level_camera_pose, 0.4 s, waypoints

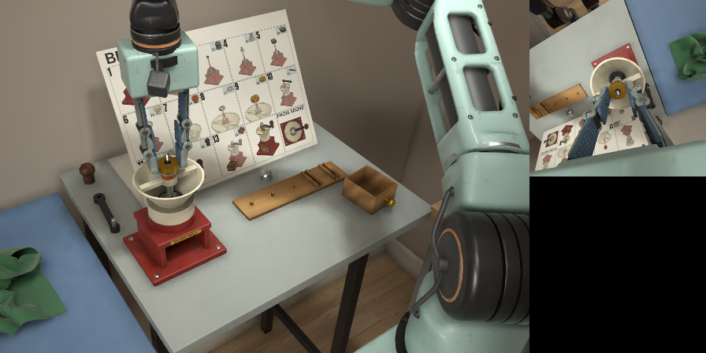R -128 478 650, 0 100 0, -91 0 -42, 32. Base. Camera 679, 3 62 79, 100 -5 0
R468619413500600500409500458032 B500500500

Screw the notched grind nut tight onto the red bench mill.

R468620413500600500402500521023
